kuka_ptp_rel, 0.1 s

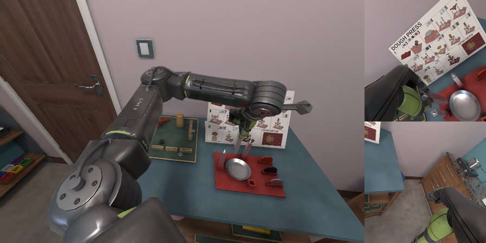R joints 61 69 -34 128 -111 95 -133, 423 -295 251, 0 0 -100, 100 0 0, 96, tips 15 -12 123, 21 106 124, 4 106 125, -13 107 122, -28 104 102. L joints 102 45 -91 114 65 -107 106, 485 222 227, 0 0 -100, -72 -69 0, 4, tips 15 -31 124, 16 -55 126, 7 -45 63, -10 -42 56, -22 -42 51. Torso joints 413. Base. Head 51 38. Camera 77 66 575, 50 61 -62, 77 -63 0

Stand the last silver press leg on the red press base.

R: PTP_REL {A1 0.10, A2 -0.03, A3 0.02, A4 -0.03, A5 0.06, A6 0.09, A7 -0.02}
L: PTP_REL {A1 2.27, A2 -4.23, A3 -3.94, A4 -0.71, A5 2.21, A6 1.86, A7 4.34}
L: GRIP(0.0)
